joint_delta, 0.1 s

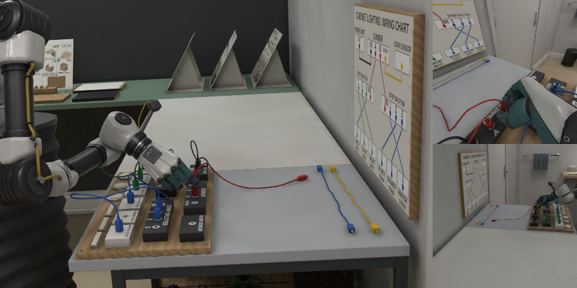R joints -25 12 120 -44 -91 141, 261 -429 892, 55 -38 -74, -55 -83 2, 12, tips 15 28 124, 15 66 125, 6 43 73, -10 40 66, -22 39 58. Torso joints 397. Base. Camera -940 -1238 1363, 83 51 -25, 51 -86 -6

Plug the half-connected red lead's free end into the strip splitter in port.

R494499519498491491499t500501500i500500500m500500500r500500501l500500501 B500500500
